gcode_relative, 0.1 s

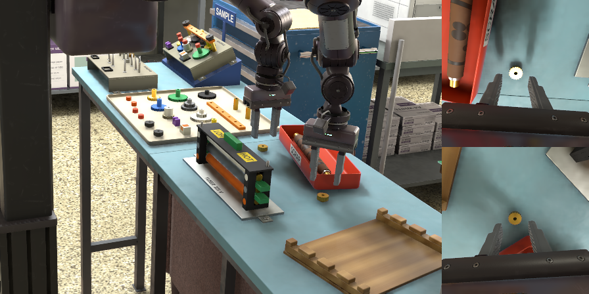R 520 -136 58, -1 0 -100, -70 71 0, 42. L 525 161 51, 0 0 -100, -100 1 0, 42. Base. Camera -332 -1357 706, 41 83 -37, 91 -41 6

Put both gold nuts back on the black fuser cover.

T1 G91 G1 X-0.4 Y-0.5 Z-4.6
T2 G91 G1 X-0.4 Y0.3 Z-3.6
